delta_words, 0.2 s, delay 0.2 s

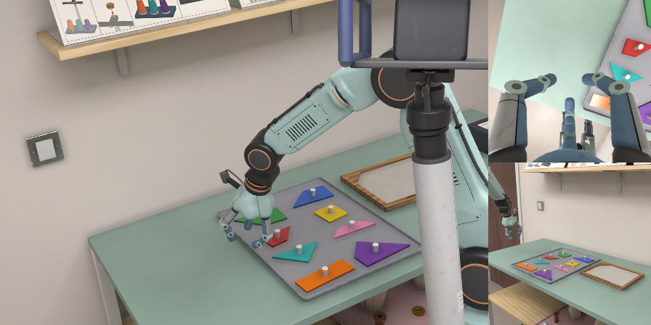R -69 793 1222, -26 94 23, 92 17 34, 46, tips 0 -32 146, 27 15 147, -27 16 147. Base. Camera 965, -4 45 89, 100 9 0

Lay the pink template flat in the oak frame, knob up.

R right 0t500500500i500500500m500500500 B501433463
